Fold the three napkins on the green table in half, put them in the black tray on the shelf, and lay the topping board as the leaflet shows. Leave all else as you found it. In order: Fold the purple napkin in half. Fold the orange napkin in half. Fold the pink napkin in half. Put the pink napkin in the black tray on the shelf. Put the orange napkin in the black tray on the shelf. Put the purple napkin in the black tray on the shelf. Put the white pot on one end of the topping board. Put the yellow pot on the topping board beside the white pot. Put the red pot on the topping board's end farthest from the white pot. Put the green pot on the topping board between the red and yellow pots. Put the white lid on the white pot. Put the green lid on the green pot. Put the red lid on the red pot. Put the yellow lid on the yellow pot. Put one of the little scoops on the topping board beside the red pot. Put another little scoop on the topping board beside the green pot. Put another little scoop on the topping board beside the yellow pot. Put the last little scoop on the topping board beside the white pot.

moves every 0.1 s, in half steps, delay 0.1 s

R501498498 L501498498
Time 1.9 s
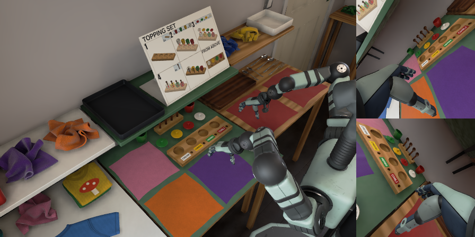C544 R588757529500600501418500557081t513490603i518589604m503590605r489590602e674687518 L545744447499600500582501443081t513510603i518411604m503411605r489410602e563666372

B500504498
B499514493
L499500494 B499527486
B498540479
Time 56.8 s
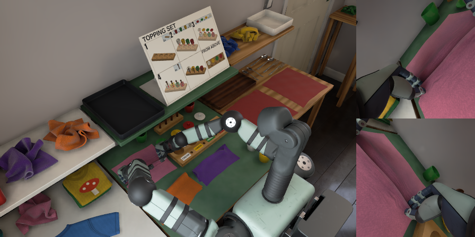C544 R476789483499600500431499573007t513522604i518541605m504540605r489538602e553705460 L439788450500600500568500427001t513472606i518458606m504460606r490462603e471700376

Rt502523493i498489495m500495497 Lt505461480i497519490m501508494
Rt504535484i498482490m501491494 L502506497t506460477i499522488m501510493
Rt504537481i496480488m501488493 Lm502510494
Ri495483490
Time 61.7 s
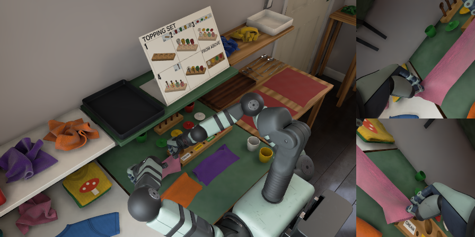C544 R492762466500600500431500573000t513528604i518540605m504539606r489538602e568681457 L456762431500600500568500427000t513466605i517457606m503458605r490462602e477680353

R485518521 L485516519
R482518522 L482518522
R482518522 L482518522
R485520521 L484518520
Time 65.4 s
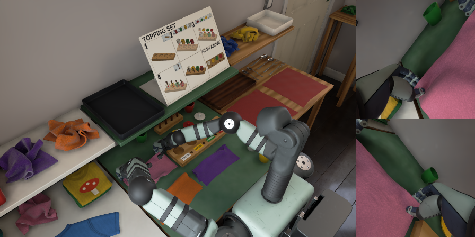C544 R473787486500600500431500573011t513527605i518551605m503551605r489552602e552706459 L437787451500600500568500427011t512472604i518449605m503449605r489448602e472700376

Rt500497500i500503500m500503500r500503500 Lt500503500i500497500m500496500r500497500
Rt500499500i500502500m500501500r500501500 L503496499t500502500i500498500m500498500r500498500
R503496499t500496500i500504500m500504500r500504500 Lt500504500i500495500m500496500r500496500
R503494499t500499500i500501500m500501500r500501500 L503494499t500502500i500498500m500498500r500498500
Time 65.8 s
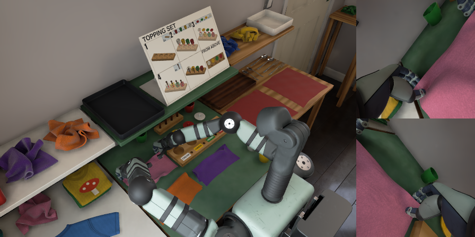C544 R473787486500600500431500573015t512525605i518553605m503553605r489554602e552706459 L437787451500600500568500427016t512475604i518447605m503446605r489446602e472699376

R503494499t500496500i500504500m500504500r500504500 L503494499t500505500i500495500m500495500r500495500
R503494499t500499500i500501500m500501500r500501500 L503494499t501502500i500499500m500498500r500498500
R503492499t500496500i500504500m500504500r500504500 L503492499t501505500i500496500m500496500r500496500
R503490499t500499500i500501500m500501500r500501500 L503490499t500502500i500499500m500499500r500499500
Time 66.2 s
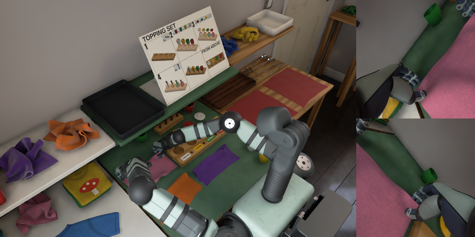C544 R473786486500600500431500573021t512523605i518556605m503556605r489557602e552705459 L437786451500600500568500427024t512479604i518442605m503442605r489442602e472699376

R504488498t500496500i500504500m500504500r500504500 L503486499t500505500i500495500m500496500r500496500
R504484498t500499500i500501500m500501500r500501500 L503484499t500502500i500498500m500498500r500498500
R504482501t500496500i500504500m500504500r500504500 L503482499t500504500i500495500m500495500r500495500
R504480501t500499500i500501500m500501500r500501500 L503480499t500501500i500499500m500498500r500499500
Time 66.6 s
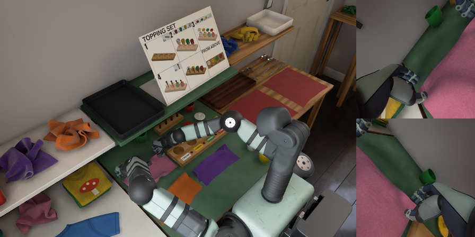C544 R473784486500600500431500573027t512520605i518559605m503559605r489560602e553704459 L437784451500600500568500427031t513483604i518439605m503439605r489438602e472698376

R505480496t500496500i500504500m500504500r500504500 L504478498t500504500i500496500m500496500r500496500
R507480493t501499500i500501500m500501500r501500500 L506478495t500502500i500499500m500499500r500499500e497496491
R511476491t501496500i500504500m500504500r500504500 L510478490t500505500i500495500m500496500r500495500e496494488
R515474489t500499500i499500500m500501500r500501500 L513476485t500502500i500499500m500499500r500499500
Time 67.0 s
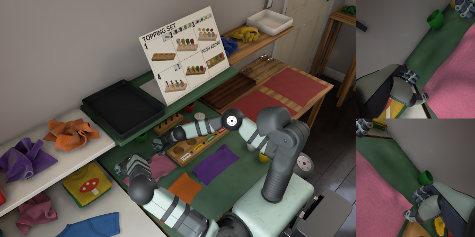C544 R474780485500600500431500573033t512517605i518562605m503562605r489563602e554701459 L438780451500600500568500427038t512486604i518436605m503435605r489435602e473695374

R520474485t500495500i500504500m500504500r500504500 L519472484t500504500i500496500m500496500r500496500
R524472480t500499500i500501500m500501500r500501500e517480507 L521472480t500501500i500499500m500499500r500499500
R525470478t500496500i500504500m500504500r500504500 L523470477t500504500i500496500m500496500r500496500
R525472478t500493500i500506500m500506500r500506500 L523472477t500506500i500494500m500494500r500494500
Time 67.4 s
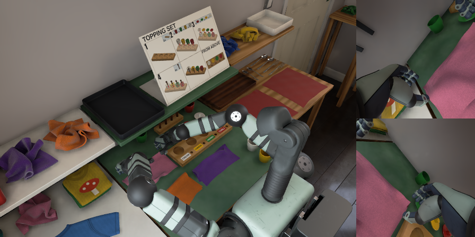C544 R477774482500600500431500573039t513514605i518565605m503565605r489565602e557695459 L441774447500600500568500427044t512489604i518432605m503432605r489432602e473691370

R516480484t500491500i500508500m500508500r500508500 L516482487
L506492495
hold
hold
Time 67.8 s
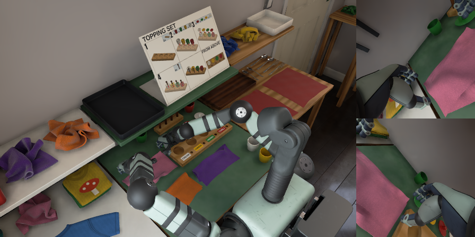C544 R481770479500600500431500573053t512506605i518572605m503572605r489573602e560692459 L444770444500600500568500427055t512494604i518427605m503427605r489426602e474688366

hold
hold
hold
hold
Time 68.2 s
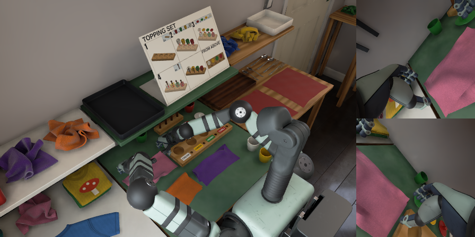C544 R480771479500600500431500573056t512505605i518573605m503573605r489574602e560692459 L443771444500600500568500427056t512495604i518427605m503426605r489426602e474688366

R503498499
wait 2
R526492501t500499500i500502500m500501500r500502500 L504506501500512500500
R549488502t500498500m500502500 L503514502500522500500
R558486504t500498500i500502500m500502500r500502500 L503516502500526500500
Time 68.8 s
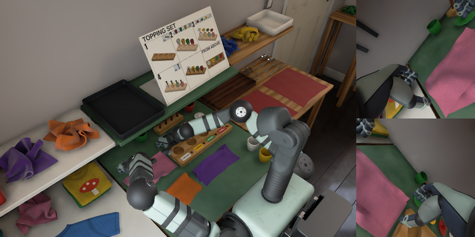C544 R482770479500600500431500573056t513505605i518574605m503574605r489574602e561691460 L444771444500600500566500425056t512495604i518426605m503426605r489426602e474688366

R558486504 L505514503502526501500
R557486503t500498500i500502500m500502500r500502500 L503514502502528501500
R557488503t500498500i500502500r500502500 L504516501500528500500t500501500i500499500m500499500
R557488505t500497500i500503500m500503500r500503500 L504514501500528500500
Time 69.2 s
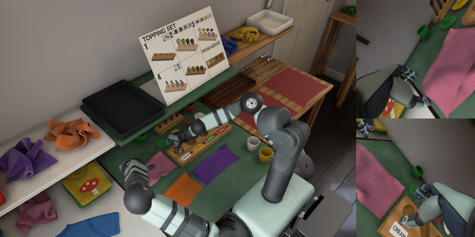C544 R494767480500600500431500573060t512503605i518576605m503576605r489576602e571685465 L444775445499600500550500413056t512495604i518426605m503426605r489426602e471691364

R557490505 L503512502500526500500
R557490505t500498500i500502500m501503500r500502500 L503512502500526500500
R556492507t500498500i500502500r500502500 L505510503501528498500r500499500
R556492507t500498500i500502500m500502500r500502500 L503506502501528498500
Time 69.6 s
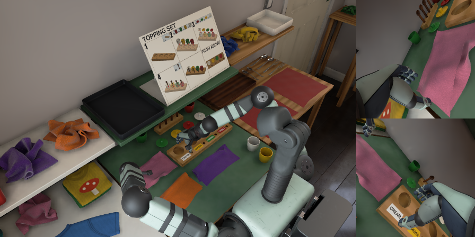C544 R506765481500600500431500573066t512500605i518578605m503579605r489579602e581680468 L444778446500600500531500405057t512496604i518426605m503426605r489426602e469694363

R556492507t500498500i500502500m500502500r500502500 L503506502500528500500
R559494507t500498500i500502500r500502500 L503506502502528501500
R560494508t500498500i500502500m500502500r500502500e552500519 L503504502502530501500
R562494509m500502500 L504502501500532500500
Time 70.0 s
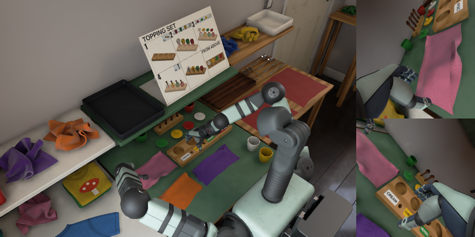C544 R518764483500600500431500573071t512498605i518581605m503581605r489581602e592678471 L445780446500600500510500401057t512496604i518426605m503426605r489425602e468697364

R564496510t500498500i500502500m500502500r500502500 L505502503500534500500
R565496511m500502500 L504502505500536500500
R567496512t500498500i500502500m500502500r500502500 L504502505500536500500
R567496512 L505500503500536500500
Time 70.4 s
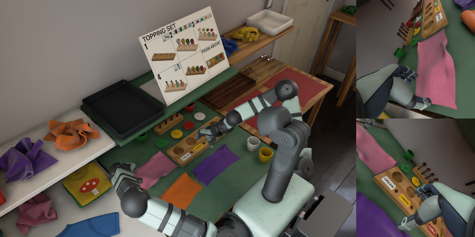C544 R531763485500600500431500573076t512495605i518584605m503583605r489583603e606678474 L445781447500600500485500401057t512496604i518426605m503426605r489425602e468700366

R570496512t500498500i499502500m500502500r500502500 L505502503500538500500
R567496512 L503500502500538500500
R567496512t500498500i500501500m500502500r500502500 L503502502500536500500
R563496512 L503500502500532500500
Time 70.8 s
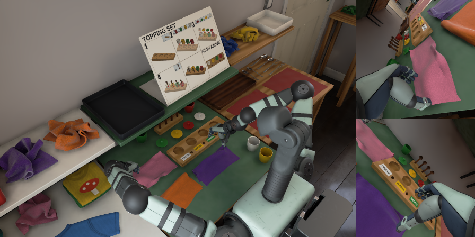C544 R546763488500600500431500573080t512493604i517586605m503585605r489585603e622681476 L446781448500600500458500409057t512496604i518426605m503426605r489425602e468704371

R558496511i500501500m500502500r500502500e571538503 L503500502500530500500
R554496510e569550506 L503502502500530500500
R549498510t501498500i500502500m500502500r500502500e560556508 L503502502500526500500
R543498508e550556508 L502502501500522500500
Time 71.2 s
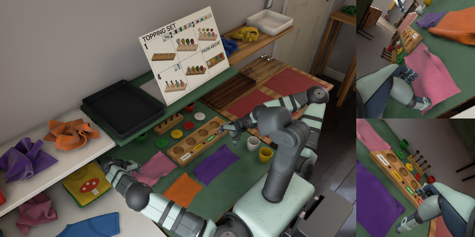C544 R558762491500600500431500573081t512492604i518587605m503587605r489587603e638689476 L446782449500600500438500422057t512496604i518426605m503426605r489425602e469709376

R537498506t500499500e541554507 L503502499500518500500
R529498503t500499500i500502500m500502500r501502500e531544504 L503504499500512500500
R522498503e520532502 L501504498502506501500
R516496501e513524502 L499506497
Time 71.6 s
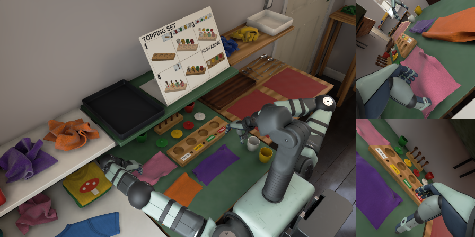C544 R566762493500600500431500573081t513490604i518589604m503589606r489589603e648701477 L446783450500600500428500431057t512496604i518426605m503426605r489425602e469713380

R512498501 L499508497500502500500
R510500500 L501510498
R509498501 L501510498
R507498500 L501512498
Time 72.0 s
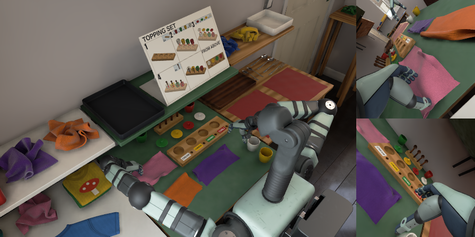C544 R569762494500600500432500573081t513489603i518587605m503590606r490591603e651705477 L446785450500600500427500432057t512496604i518426605m503426605r489425602e469715381

R506498499 L502516497
R506498499 L502516497
L499514497
L501508498
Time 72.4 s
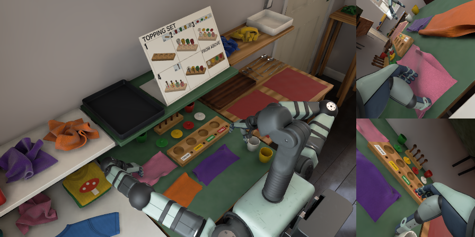C544 R570762494500600500432500573081t513489603i518587605m503590606r490591603e652707477 L446788450500600500427500432057t512496604i518426605m503426605r489425602e469717381

L502504497
hold
hold
hold
Lm500499501
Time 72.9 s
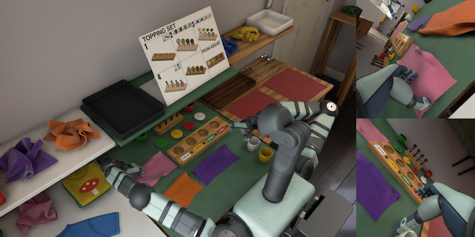C544 R570762494500600500432500573081t513489603i518587605m503590606r490591603e652707477 L446789450500600500427500432057t512496604i518426605m503426605r489425602e469717381

R497500498
hold
Lm500498501
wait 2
Lt501496500i500504500m500503500r500503500
Lt501494500i500506500m500505500r500505500
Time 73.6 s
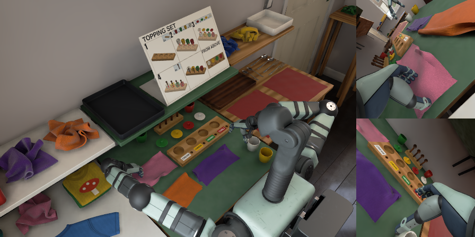C544 R570762494500600500432500573081t513489603i518587605m503590606r490591603e652706477 L446789450500600501427500432057t512496604i518426605m503426605r489425602e469717381

hold
Lt500495500i500505500m500505500r500505500
Lt500495500i500505500m500505500r500505500
Li500505500m500505500r500505500
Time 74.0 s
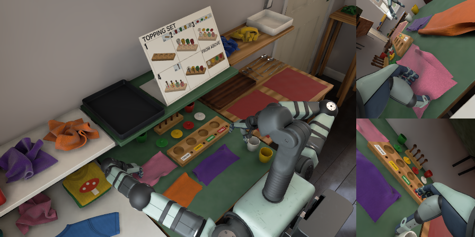C544 R570762494500600500432500573081t513489603i518587605m503590606r490591603e652706477 L447789450500600501427500432047t513490604i518432605m503429605r489431602e469717381

Lt500496500i500505500m500505500r500505500
Lt500496500i500505500m500505500r500506500
Lt500496500i500505500m500505500r500506500
Lt500496500i500505500m500505500r500506500
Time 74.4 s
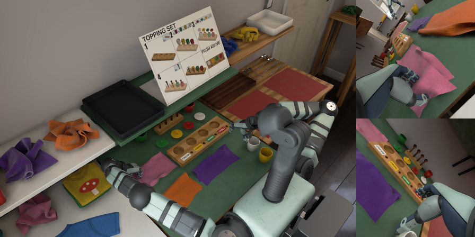C544 R570762494500600500432500573081t513489603i518587605m503590606r490591603e652706477 L447789450500600500427500432039t513487604i518436605m503435605r489438602e469717381

Lt500496500i500505500m500505500r500506500
Lt500496500i500505500m500505500r500506500
Lt500496500i500506500m500505500r500506500
Lt500496500i500506500m500505500r500506500
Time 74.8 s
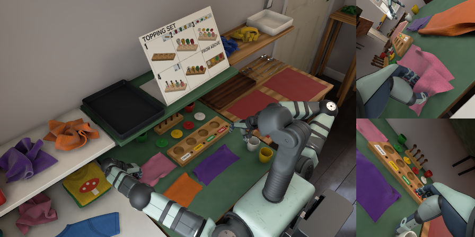C544 R570762494500600500432500573081t513489603i518587605m503590606r490591603e652706477 L447789450500600500427500432031t513483604i518439606m503440605r489445603e469717381

Lt500495500i500506500m500505500r500506500
Lt500495500i500507499m500505500r500506500
Lt500495500i500507499m500505500r500506500
Lt500495500i500507500m500505500r500506500
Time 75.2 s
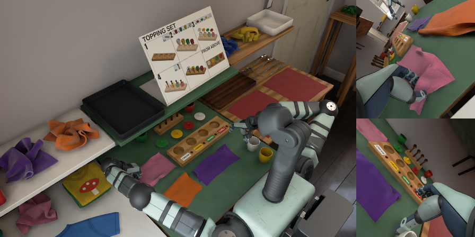C544 R570762494500600500432500573081t513489603i518587605m503590606r490591603e652706477 L447788450500600500427500432020t513478605i518444606m503446605r489452603e469717381

Lt500495500i500505500m500505500r500506499
Lt500494500i500505500m500505500r501507499
Lt500494500i500507500m500505500
Lt500493500i500507500m500505500
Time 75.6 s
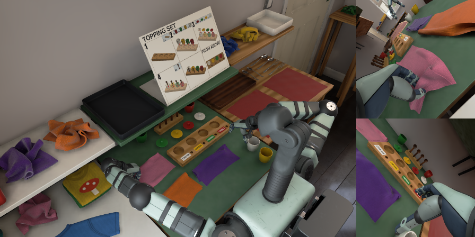C544 R570762494500600500432500573081t513489603i518587605m503590606r490591603e652706477 L446788450500600500427500432011t513474605i518450606m503452606r489460602e469717381

Lt500493499i500508499m500506500
R499498497 Lt500492499i500510497m500506499
Lt500496499m500507499
Lt500489497i499505498m500504498
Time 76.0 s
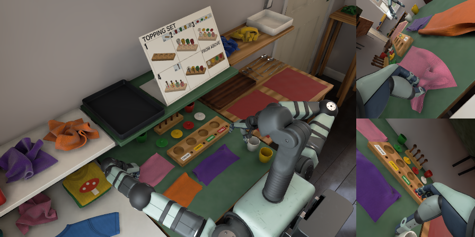C544 R570762494500600500432500573081t513489603i518587605m503590606r490591603e652706477 L446788450499600500427500432002t513472606i518457606m503456606r490461602e469717381

Lt502475490i498513495m501506496
Lt504463480i497520490m501510493
Lt505461477i498522488m501511493
hold
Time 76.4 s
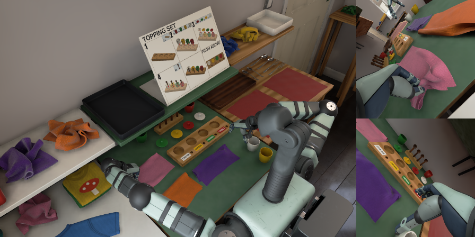C544 R570762494500600500432500573081t513489603i518587605m503590606r490591603e652706477 L446788450499600500427500432000t513470605i517458605m505457605r490462602e469717381

hold
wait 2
L502496497
L504488498
L504482498
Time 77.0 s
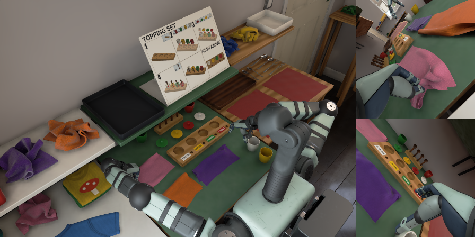C544 R570762494500600500432500573081t513489603i518587605m503590606r490591603e652706477 L446788450499600500427500432000t513469605i517458605m504457605r490462602e469717381

L505476496
L509476494501498498500
L512476494501496498500
L515474493500494500500
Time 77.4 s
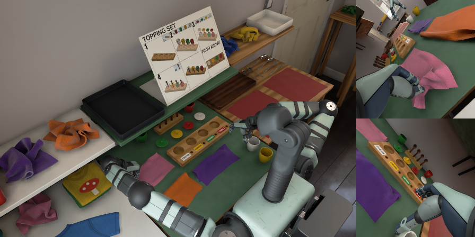C544 R570762494500600500432500573081t513489603i518587605m503590606r490591603e652706477 L447784450500600500427500432000t513469605i517458605m504457605r490462602e469713380

L517472493500492500500
L522472489500490500500
L524476487500490500500
L516484491500494500500
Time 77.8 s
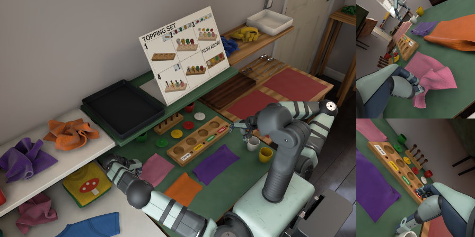C544 R570762494500600500432500573081t513489603i518587605m503590606r490591603e652706477 L451779449500600500431500428000t513469605i517458605m504457605r490462602e470705376

hold
hold
hold
L501498498
